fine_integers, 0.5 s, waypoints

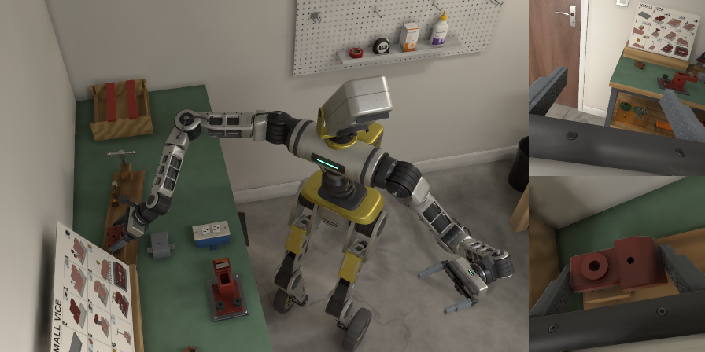R 573 -519 82, 50 -58 -65, -78 -62 -5, 96. L 327 445 250, 82 -57 -7, -58 -81 -4, 110. Base. Camera 1241 494 1497, -59 -38 -71, -55 84 0
57271,-51915,8199,23152,-11558,11063,9590,32673,44487,25008,19445,-6646,18376,11000,0,0,0

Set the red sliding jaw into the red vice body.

56840,-50852,15978,23109,-11567,11123,8575,32595,44526,25034,19436,-6643,18384,11000,6,-7,-4
